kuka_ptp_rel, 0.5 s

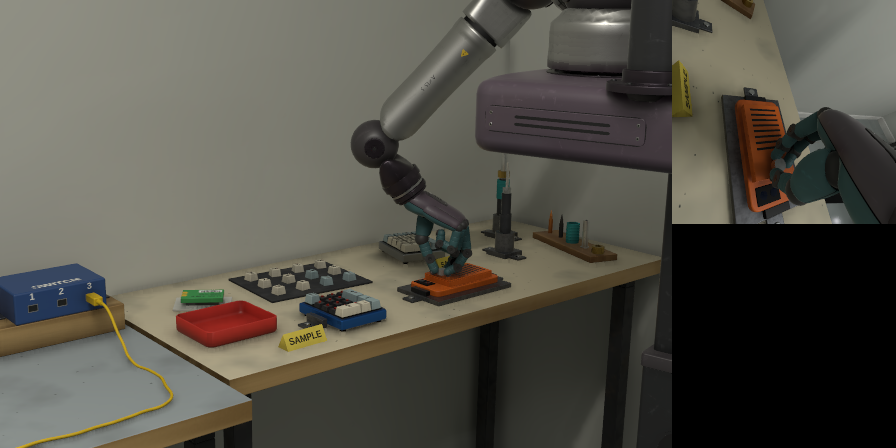R joints 46 88 42 85 95 -79 -4, 420 -200 865, 0 0 -100, -76 -65 0, 7, tips 15 35 123, 24 57 125, 6 57 125, -10 41 57, -21 41 52. Torso joints 905. Base. Camera -442 1091 1311, 63 -74 -24, -76 -65 0

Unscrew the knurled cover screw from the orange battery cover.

PTP_REL {A1 0.42, A2 -8.01, A3 -14.10, A4 19.79, A5 -44.40, A6 18.40, A7 -13.95}
GRIP(0.3)
SET_thumb({thumb_x 0.9, thumb_y 0.8, thumb_z 0.1})
SET_index({index_x -0.4, index_y -0.9, index_z 0.2})
SET_ring({ring_x -0.1, ring_y 2.0, ring_z -1.0})
SET_little({little_x -0.4, little_y 1.1, little_z -0.9})
SET_torso({t1 -3.6})
